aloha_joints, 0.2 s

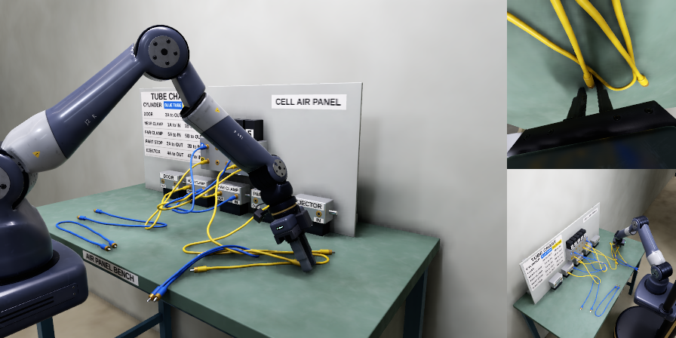R joints 30 59 74 -36 33 74, 535 -357 16, 10 -43 -90, 97 24 0, 22. Torso joints 548. Base. Camera -146 -756 390, 76 62 -20, 63 -77 -1
[0.523, 1.023, 1.299, -0.629, 0.582, 1.296, 0.20, 0.548, 0.000, 0.000, 0.000]

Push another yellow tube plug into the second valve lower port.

[0.505, 1.009, 1.335, -0.651, 0.573, 1.338, 0.20, 0.548, 0.000, 0.000, 0.000]
